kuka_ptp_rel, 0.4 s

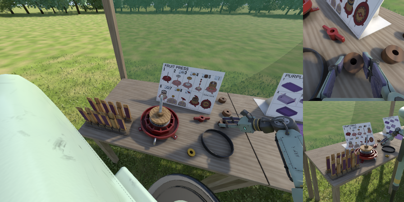R joints 64 77 -84 77 -63 74 -69, 811 -85 789, 16 69 -71, 97 -23 0, 49. Torso joints 617. Base. Camera 220 51 1351, 56 45 -69, 62 -78 0

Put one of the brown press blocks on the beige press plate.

PTP_REL {A1 0.16, A2 0.56, A3 0.42, A4 0.62, A5 0.46, A6 0.32, A7 0.83}
GRIP(44.2)
